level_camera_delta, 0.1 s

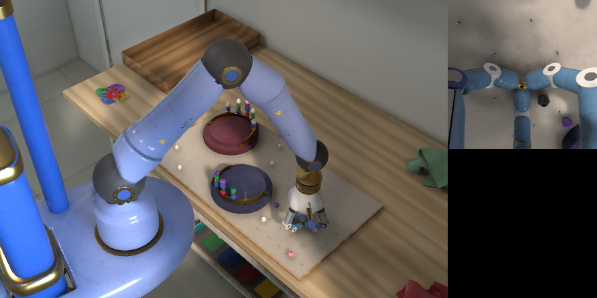R 191 1128 918, 0 100 0, -87 0 49, 8, tips 0 -12 131, 10 6 131, -10 6 131. Base. Camera 1141, -1 68 73, 100 1 0

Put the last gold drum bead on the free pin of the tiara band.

R482481507500497500492t500503498i495497497m505497497
